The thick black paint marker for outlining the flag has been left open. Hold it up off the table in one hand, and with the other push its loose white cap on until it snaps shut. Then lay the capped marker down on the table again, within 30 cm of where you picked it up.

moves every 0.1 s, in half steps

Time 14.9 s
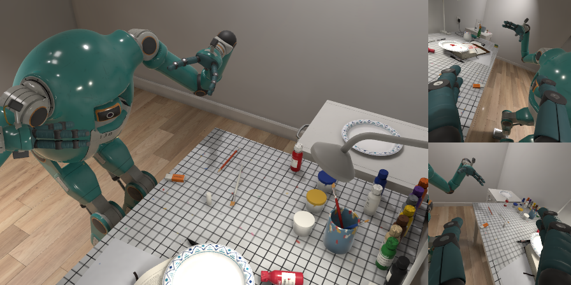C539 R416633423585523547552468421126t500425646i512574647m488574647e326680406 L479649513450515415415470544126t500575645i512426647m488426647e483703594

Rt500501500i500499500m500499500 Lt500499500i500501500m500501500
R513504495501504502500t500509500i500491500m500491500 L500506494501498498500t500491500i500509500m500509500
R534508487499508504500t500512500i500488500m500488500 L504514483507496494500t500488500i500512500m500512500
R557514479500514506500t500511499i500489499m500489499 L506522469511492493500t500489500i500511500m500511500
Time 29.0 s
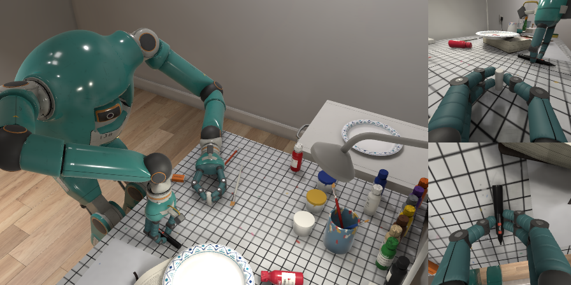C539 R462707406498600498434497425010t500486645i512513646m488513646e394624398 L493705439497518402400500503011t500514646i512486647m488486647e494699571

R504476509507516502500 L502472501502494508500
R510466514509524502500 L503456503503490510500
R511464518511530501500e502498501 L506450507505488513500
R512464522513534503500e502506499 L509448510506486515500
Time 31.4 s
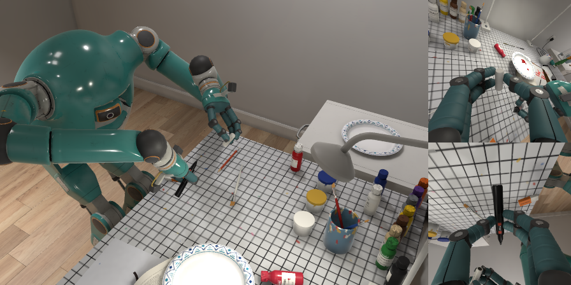C539 R477683434526586545417496555010t500486645i512513646m488513646e390619398 L507662453532548418432452445011t500514646i512486647m488486647e498690548

R512492524515534502500e489498497 L508484508504486515500
R510492524513534503500e489500497 L505486505504486515500e510476483
R510492524513534501500 L503490503506486515500e518468489
R510492524513534501500 L502494501505486513500e522462496
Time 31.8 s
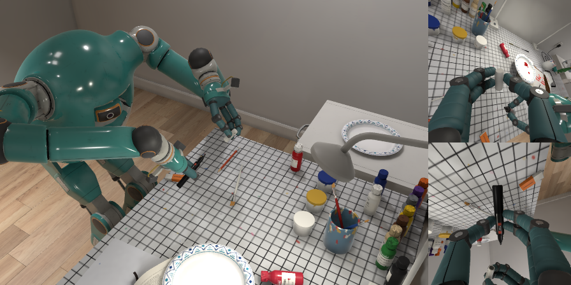C539 R480681440538581545436488575010t500486645i512513646m488513646e388618397 L508659454535555424445446436011t500514646i512486647m488486647e500684544

R510494524515534502500 L501496502505486513500e520464499
R511492526515532502500 L498502499506488515500e518466497
R510494524513532503500 L495508495506488515500e516468498
R510494522511530501500 L492512492504488514500e509476496
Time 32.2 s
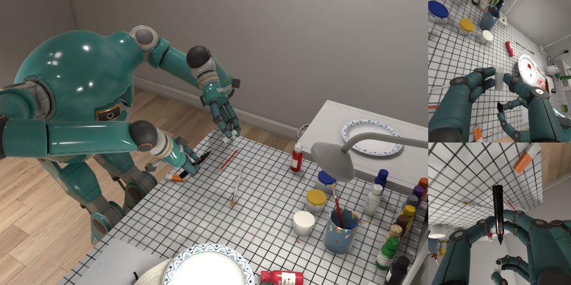C539 R482679445547577543456479587010t500486645i512513646m488513646e387616398 L507660454535562430457444429011t500514646i512486647m488486647e504677544

R509494518511526501500 L490514492503490510500e505484495
R505496513509518502500 L490514492502492508500e503490495
R504498509504514501500 L492512494502494506500e503492497
L497506497501498504500e502494499
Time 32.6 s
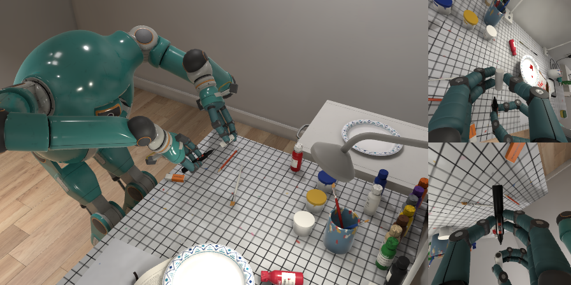C539 R484678448552575540467474591010t500486645i512513646m488513646e387613399 L506663453536565433465443426011t500514646i512486647m488486647e505674543

R501500502 L499502498
hold
hold
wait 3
L495508505501500502500t500495499e502500508
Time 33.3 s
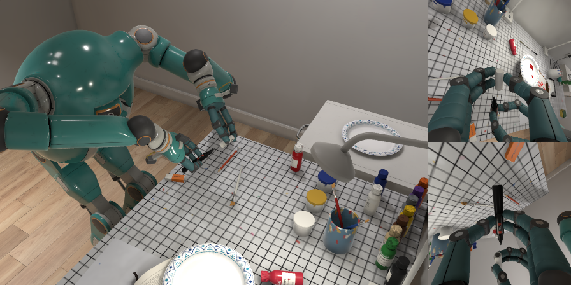C539 R484678448552575540467474591010t500486645i512513646m488513646e387613399 L506663452536565433465443426011t500514646i512486647m488486647e505674543

L490514509499500504500i500504499e504500515
L488516511499500504500t500496499m500504499e505500519
Re499508496 L488516509499500504500e505500517
L485516504i500503499e500504506
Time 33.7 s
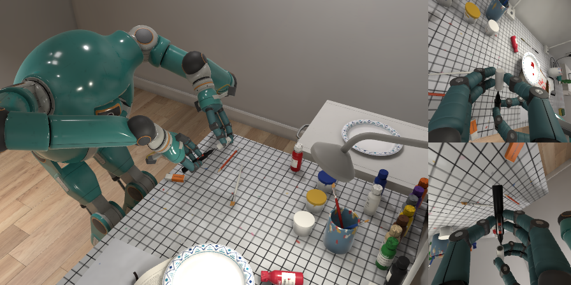C539 R484678448552575540467474591010t500486645i512513646m488513646e387613399 L503666454534566433466442426011t500514646i512486647m488486647e506674547

L481516499e498508499
L479516497
L479514497
L483512498m500503499
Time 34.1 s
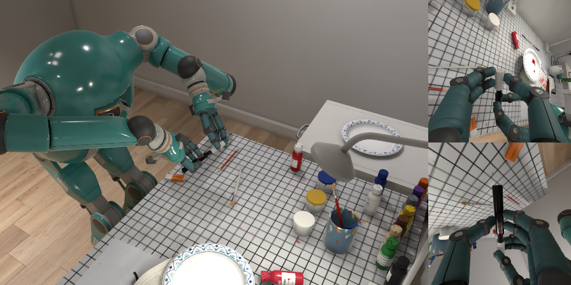C539 R484678448552575540467474591010t500486645i512513646m488513646e387614399 L500669454533566433466441426011t500514646i512486647m488486647e505676546

L485510498
L487510497496494493500e502494499
L489508497494486483500e509482502
L494504500491484480500e508476500
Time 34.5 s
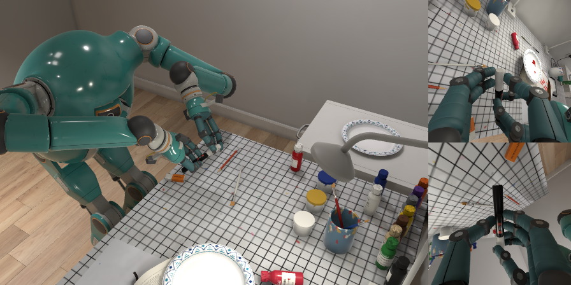C539 R484679448552575540467474591010t500486645i512513646m488513646e387614399 L497671454538563433467441426011t500514646i512486647m488486647e506675546

L496502499491486482500e510476499
L498502501495492489500
hold
R500498500502500499500
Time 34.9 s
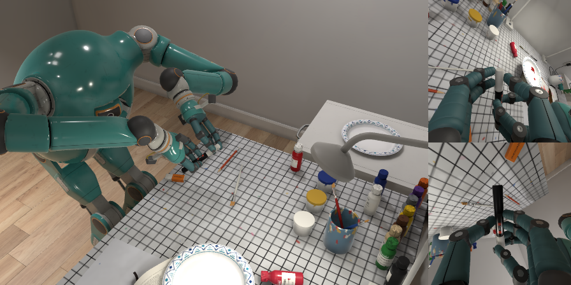C539 R484679448552575540467474591010t500486645i512513646m488513646e387614399 L496671454550555433466442426011t500514646i512485647m488486647e507672546

hold
R500500500
hold
hold
L499502498
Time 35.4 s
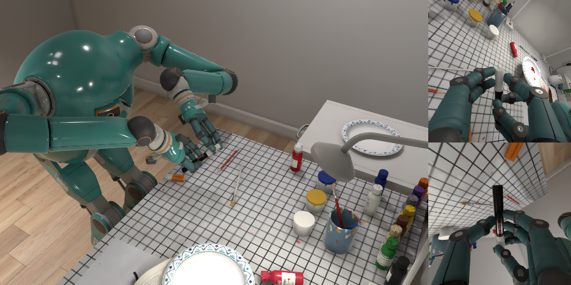C539 R484678448552575541467473591010t500486645i512513646m488513646e387614398 L496671454550556433466442426011t500514646i512485647m488486647e507672546

hold
L502502499
hold
hold
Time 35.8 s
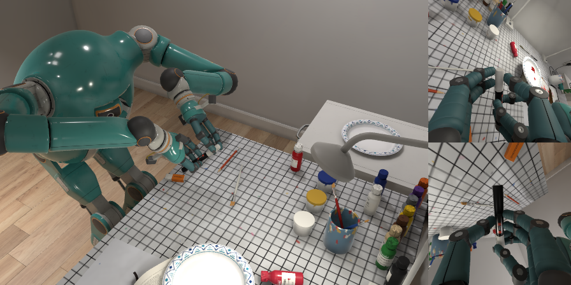C539 R484678448552575541467473591010t500486645i512513646m488513646e387614398 L496672454550556433466442426011t500514646i512485647m488486647e507672546

hold
Rt500520490i500484493m500484493 L498502499t500489495i500509497m500508497e504490501
R502498501t500528484i500478489m500478489 Lt500479489i500517493m500516494e507484502
R504496501i500477489m500478489 L496502499t500470482i500525488m500523489e507484502
